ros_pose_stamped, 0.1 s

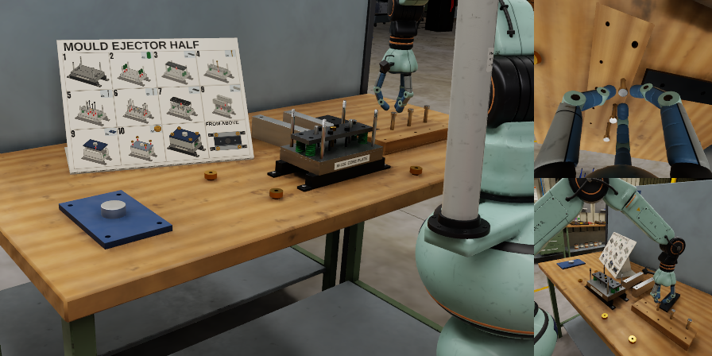R 482 -297 1000, 0 0 -100, 97 -23 0, 25, tips 0 -20 146, 17 10 146, -18 10 147. Base. Camera -540 973 1380, 72 -60 -35, -63 -78 4
pose: {position: {x: 0.4820, y: -0.2970, z: 1.0001}, orientation: {x: 0.785, y: 0.619, z: -0.003, w: 0.000}}
gripper: {position: 0.0247}
thumb: {thumb_x: 0.0000, thumb_y: -0.0203, thumb_z: 0.1464}
index: {index_x: 0.0175, index_y: 0.0100, index_z: 0.1464}
middle: {middle_x: -0.0179, middle_y: 0.0101, middle_z: 0.1465}
base: {forward: 0.0000, left: 0.0000, turn_left: 0.000}

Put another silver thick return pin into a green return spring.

pose: {position: {x: 0.4824, y: -0.2980, z: 0.9851}, orientation: {x: 0.785, y: 0.619, z: -0.003, w: 0.000}}
gripper: {position: 0.0248}
thumb: {thumb_x: 0.0000, thumb_y: -0.0206, thumb_z: 0.1465}
index: {index_x: 0.0173, index_y: 0.0100, index_z: 0.1463}
middle: {middle_x: -0.0174, middle_y: 0.0093, middle_z: 0.1459}
